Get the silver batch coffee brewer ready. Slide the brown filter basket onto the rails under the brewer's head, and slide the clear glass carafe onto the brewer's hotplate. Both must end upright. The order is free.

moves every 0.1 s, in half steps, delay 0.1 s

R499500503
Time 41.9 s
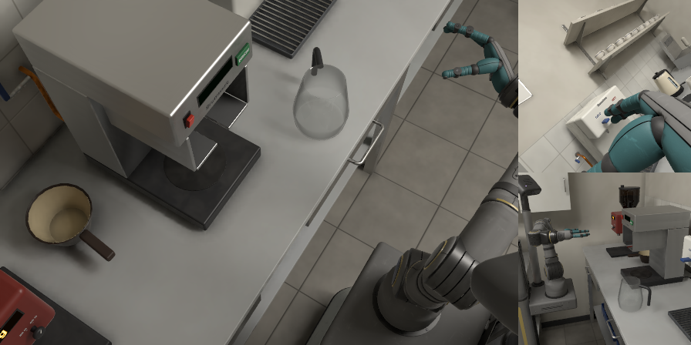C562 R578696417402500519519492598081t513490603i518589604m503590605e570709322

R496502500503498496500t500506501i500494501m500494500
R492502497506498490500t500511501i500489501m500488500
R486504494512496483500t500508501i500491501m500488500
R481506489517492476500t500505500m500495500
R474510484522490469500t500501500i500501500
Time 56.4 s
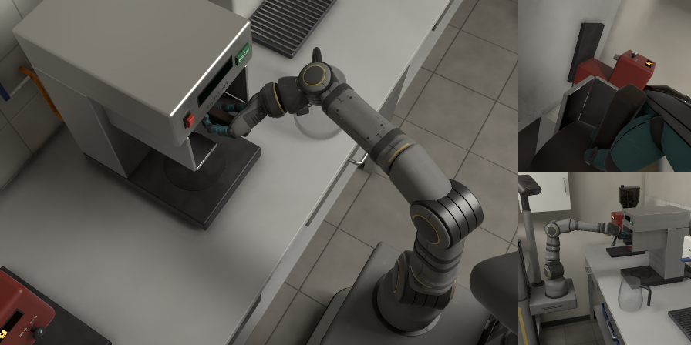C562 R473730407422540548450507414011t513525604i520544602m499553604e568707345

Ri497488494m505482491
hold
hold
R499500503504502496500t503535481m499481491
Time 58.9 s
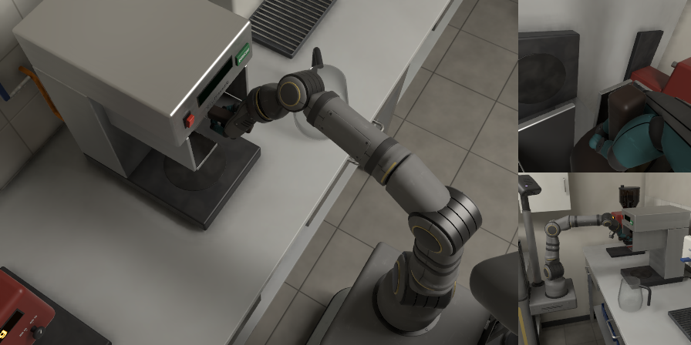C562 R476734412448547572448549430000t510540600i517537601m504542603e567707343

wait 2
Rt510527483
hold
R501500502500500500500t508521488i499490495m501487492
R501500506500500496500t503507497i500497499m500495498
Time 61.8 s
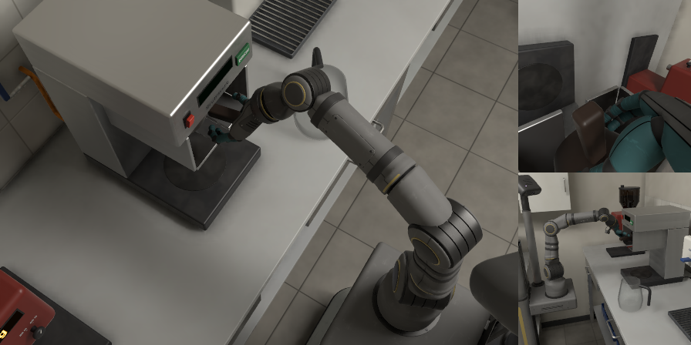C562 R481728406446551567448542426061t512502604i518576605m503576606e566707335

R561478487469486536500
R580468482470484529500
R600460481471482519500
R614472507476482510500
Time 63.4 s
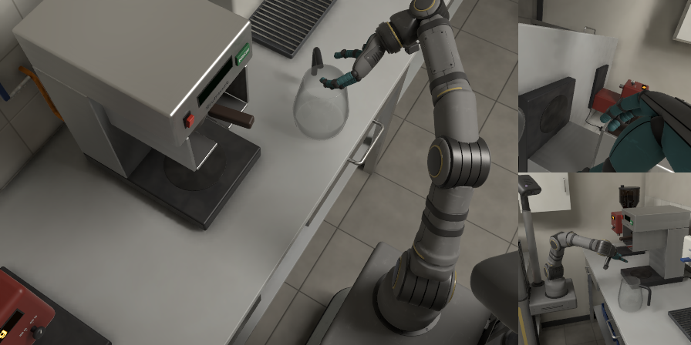C562 R536743445424557531463502407061t513502604i518576605m503576606e581719377

R548596550496498500500e540556556
R536586536497498499500e538546539
R526572525e534538528
R515548512
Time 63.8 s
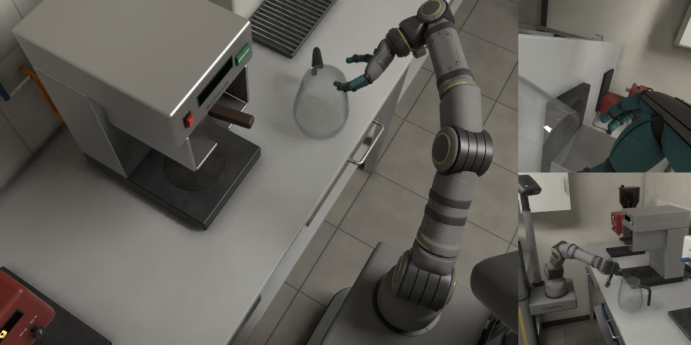C562 R542758452423557529465500406061t513502604i518576605m503576606e587728385

hold
hold
hold
R498500501
hold
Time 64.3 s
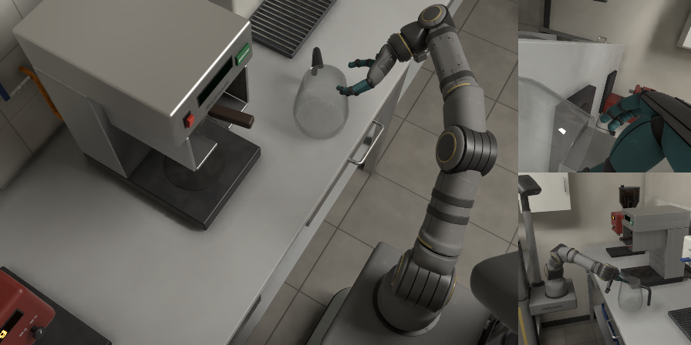C562 R544761452423557529465500406061t513502604i518576605m503576606e589729386

hold
Rt500499500i500503500m500501500
Rt500491499i500511497m500507498
Rt500479495i500523492m500518495
Rt499473490i500528487m500527490
Rt500475486i500524487m500527488
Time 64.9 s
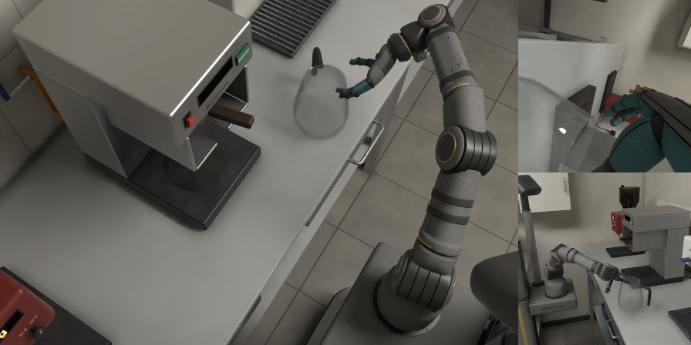C562 R544761452423557529465500406081t512484601i518597599m503592601e589729386

Rt499486489m500518489
Rt501494494
Rt501498497
hold
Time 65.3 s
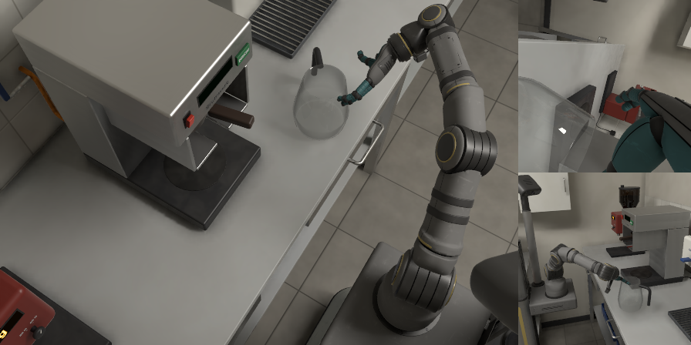C562 R544761452423557529465500406081t513470590i518610590m503610590e589729386

R490506503
R477520507
R460536514
R449548519
R447550520e490526525
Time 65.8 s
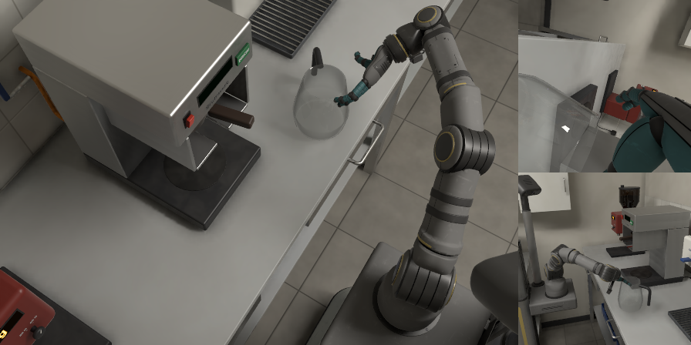C562 R540764454423557529465500406081t513469589i518610590m503610590e587731388

R453546517e494526523
R463532512
R479518506500500500500
hold
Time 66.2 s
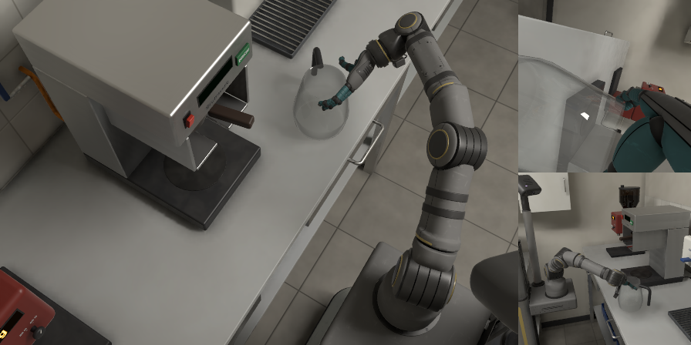C562 R533772456423557529465500406081t513469589i518610590m503610590e586735391

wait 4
R499500498
hold
hold
hold
Rt500502502i499496503m501498503
Rt500504504i499494505m501496505
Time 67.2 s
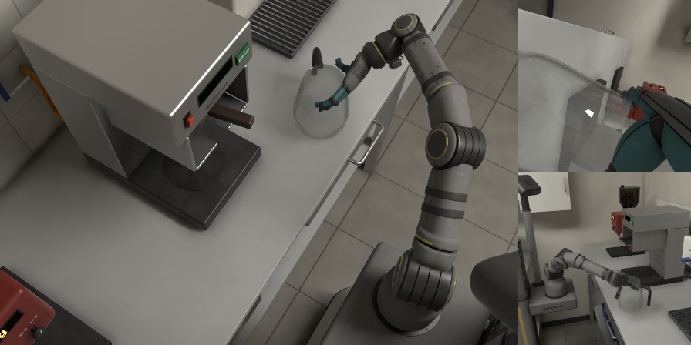C562 R532772456423557529465500406081t513469589i518610590m503610590e586735391

hold
Rt500503503i500494504m500495504
Rt500502502i500499500m500494504
Rt500502501i500501499m500494504
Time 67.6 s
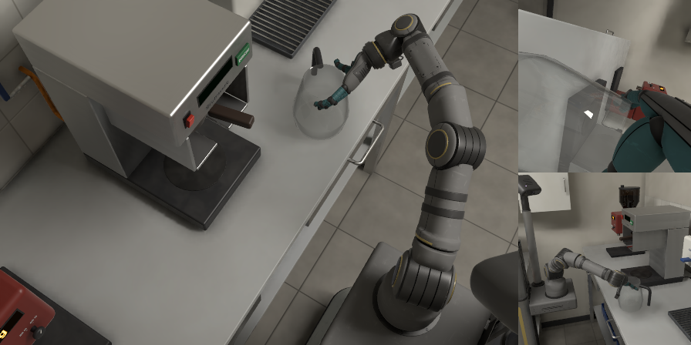C562 R532772456423557529465500406081t513473593i517604594m504605596e586735391

Rt500502502m500494504
Rt500503502m499500500
Rt500503502m500500499
Rt500503502
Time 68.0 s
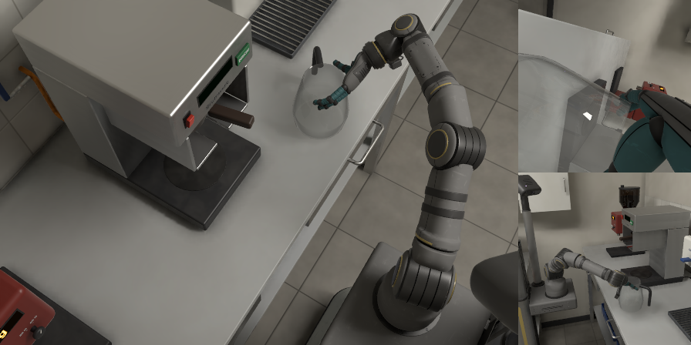C562 R532772456423557529465500406081t513476596i518606593m503602598e586735391

Rt500503502
Rt500503502
hold
Rt500501500i500499501
Rt500503501i500496503m500498501
hold
Ri500496502m500497501
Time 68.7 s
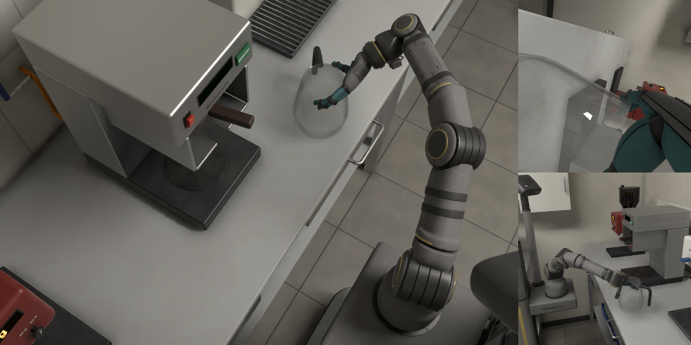C562 R532772456423557529465500406081t513481599i517602596m504601598e586735391

Rt500502501m500497501
Rt500502501
hold
Rt500502501
hold
Rm500497502
hold
Ri500498501
Rm500497501
hold
Rt501502500m500497501
R500498500
R498486496
R494470492t500501501i500498501m500497501
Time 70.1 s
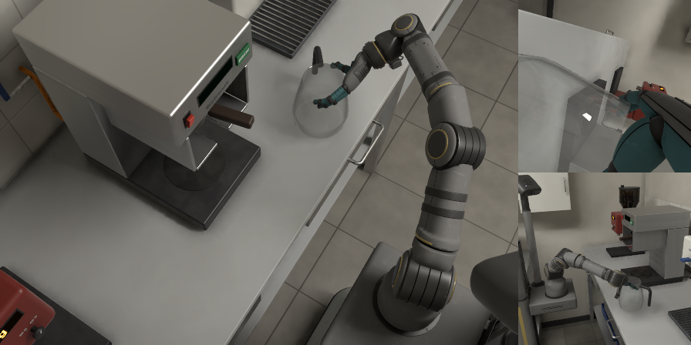C562 R532772456423557529465500406081t513484599i517601596m503600599e586734391

R486452478500502500500t499502501i500497502m500497501
R477442463t499504502i500497502
R465440439500504500500t499506502i500497502m500498501
R453444421500504500500t500506503i500496502m500497501
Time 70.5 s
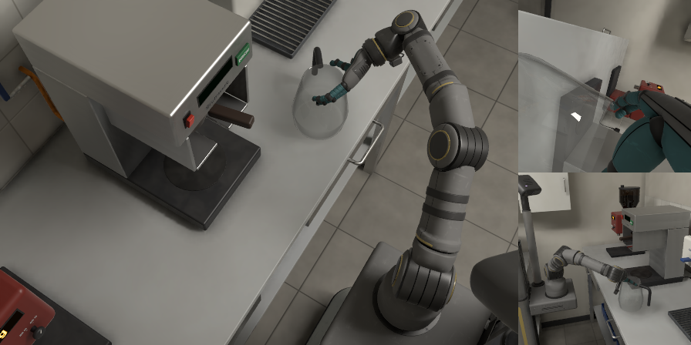C562 R530765453424557529464500407081t513486600i517598598m503597600e586728386

R455458420t500506502i500496502m500497501
R467476445t500495498i500501500m500499501
Rt500496500i500500501m500498503
R495498494t500497500
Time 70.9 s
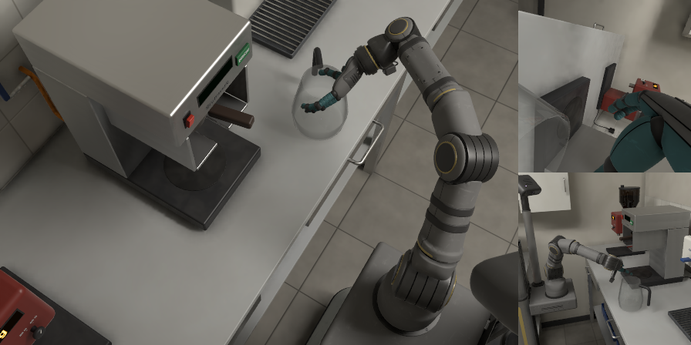C562 R524758441424557531462500407081t513489601i517596600m503595601e584719376

Ri500498502m500497503
Rt500506502i500497502m500495502
Ri500496503m500494502
Rt500503502i501495503m500494501
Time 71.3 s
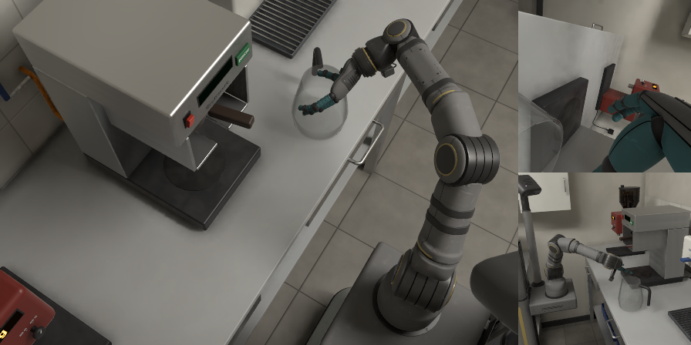C562 R523758441424557531463500407081t513489603i517594602m503591605e584719376

Ri500494503m500495500
Rt500501501i500493503m500496500
Rt500503501m500495500
Ri500495501m500495500
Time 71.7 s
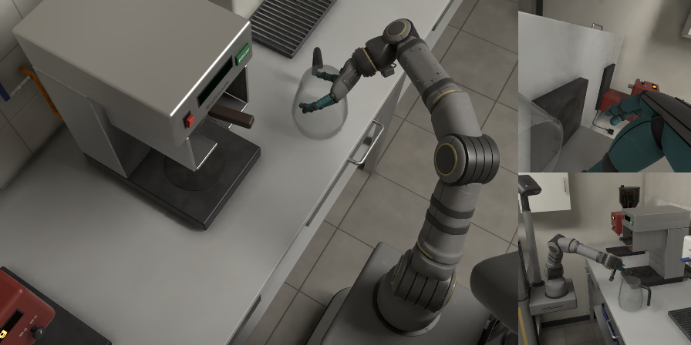C562 R523758441424557531463500407081t512491604i518587605m504585605e584719376

Rt500504501i500496500m500495500
Rt500505500i500496500m500495500
Ri500496500m500495500
Rt500503500i500496500m500495500
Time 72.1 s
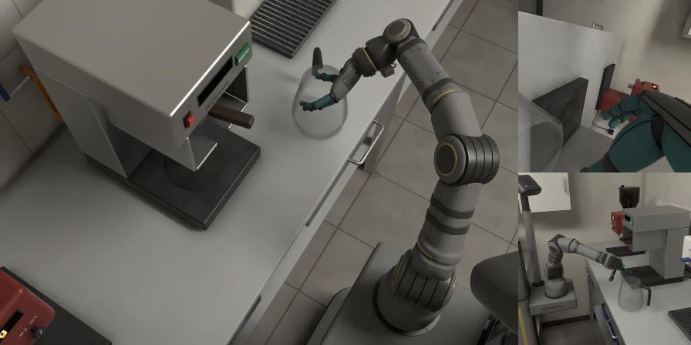C562 R523758441424557531463500407070t513497605i517581606m504578605e584719376

Rt500504500i500496500m500495500
Rt500504500i500496500m500495500
Ri500496500m500495500
Rt500503500i500496500m500495500
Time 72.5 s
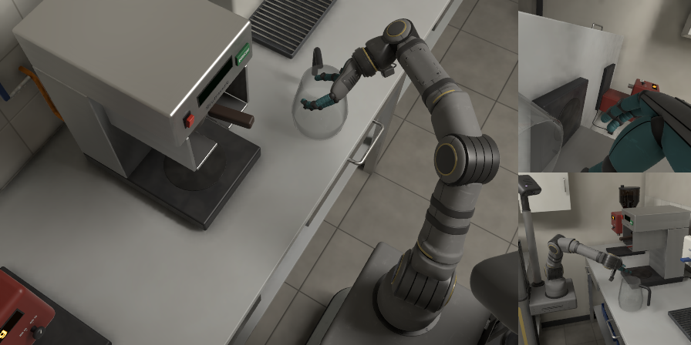C562 R523758441424557531463500407060t513501605i517576606m504572605e584719376

Rt500504500i500496500m500495500
Ri500496500m500495500
Rt500504500i500496500m500495500
Rt500504500i500496500m500495500
